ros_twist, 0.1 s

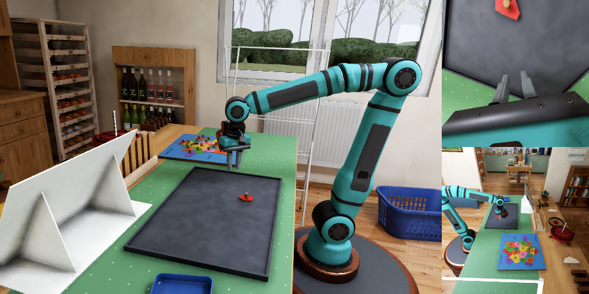R 471 62 83, 0 -1 -100, 81 59 0, 24. Camera 349 1089 527, 16 -93 -33, -98 -18 4

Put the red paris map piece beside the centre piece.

twist: {linear: {x: -0.112, y: 0.203, z: 0.003}, angular: {x: -0.04, y: 0.06, z: -0.47}}
gripper: {position: 0.024}
